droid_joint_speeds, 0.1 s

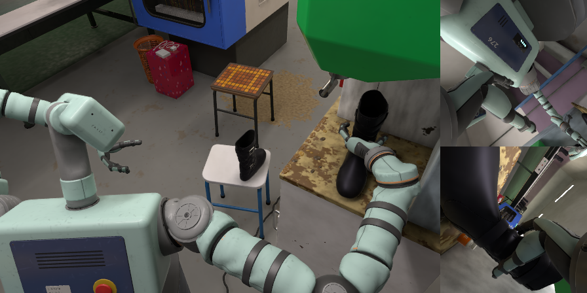R joints -53 57 80 99 -29 49 13, 383 -664 906, 84 -50 -20, 51 86 -2, 81, tips 12 -8 104, 18 88 105, 3 86 105. L joints 152 59 -118 125 -121 -70 165, 349 -59 914, -16 -99 -5, 99 -16 0, 81, tips 13 10 103, 18 -88 105, 4 -90 105. Torso joints 24. Camera -232 -350 1509, 71 7 -71, 0 -100 -10

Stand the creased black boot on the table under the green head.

[-0.02, -0.27, 0.11, 0.24, -0.14, 0.08, 0.12, 0.00, 0.000, 0.000, 0.000, 0.000, 0.000, 0.000, 0.000, 0.000, 0.000, -0.01, 0.00, 0.00, 0.00, 0.00, 0.00, -0.01, 0.00, 0.000, 0.000, 0.000, 0.000, 0.000, 0.000, 0.000, 0.000, 0.000, 0.002]
